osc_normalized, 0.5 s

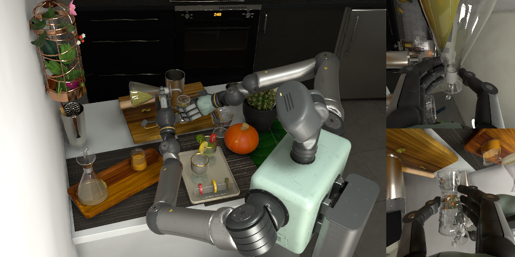R 645 -266 221, 83 25 -50, -28 96 1, 32, tips 0 -26 145, 23 22 146, 0 24 146, -23 22 146. L 710 -212 303, 64 -65 41, -23 34 91, 25, tips 0 24 145, 23 -25 146, 0 -19 146, -23 -20 147. Base. Camera -203 923 1403, 42 -62 -66, -82 -57 2

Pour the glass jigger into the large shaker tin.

[0.329, -0.169, 0.066, 0.271, 0.088, -0.234, 0.73, 0.000, 0.000, 0.000, 0.000, 0.000, 0.000, 0.000, 0.000, 0.000, 0.000, 0.000, 0.000, 0.046, 0.478, -0.168, -0.235, 0.260, 0.015, 0.84, 0.000, 0.007, 0.003, 0.000, 0.000, 0.000, 0.000, 0.008, -0.007, 0.000, 0.000, 0.000, 0.000, 0.000, 0.000]
